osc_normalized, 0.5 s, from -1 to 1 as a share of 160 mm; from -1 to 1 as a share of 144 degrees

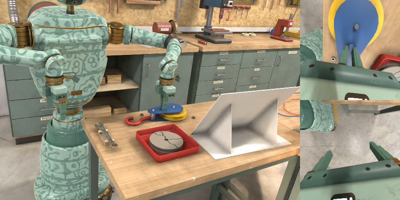R 410 -166 109, 0 0 -100, 99 16 0, 110. L 458 337 61, 0 0 -100, 100 -7 0, 12. Base. Camera 1438 -412 622, -76 52 -40, 53 84 8

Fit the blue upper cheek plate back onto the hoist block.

[0.000, 0.000, 0.000, 0.000, 0.000, 0.000, -1.00, 0.002, 0.004, -0.020, -0.001, 0.001, 0.000, 0.58, 0.000, 0.000, 0.000]
